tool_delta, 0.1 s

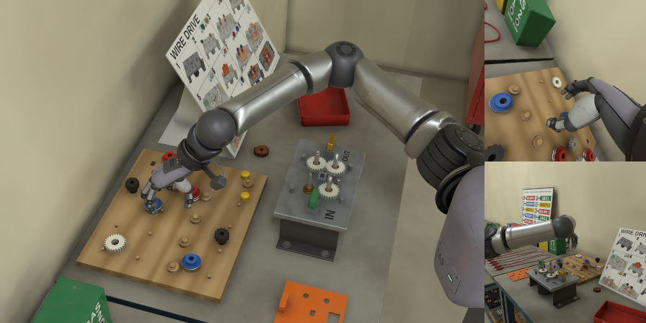R -134 958 858, 3 100 -1, -100 2 -8, 51, tips 13 8 104, 20 71 106, 5 71 105, -8 34 55. Base. Camera 1075, 0 70 71, 100 -1 0

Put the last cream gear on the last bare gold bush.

R506562516498499531501t499500500i500500500m500500500r500500500 B500500500
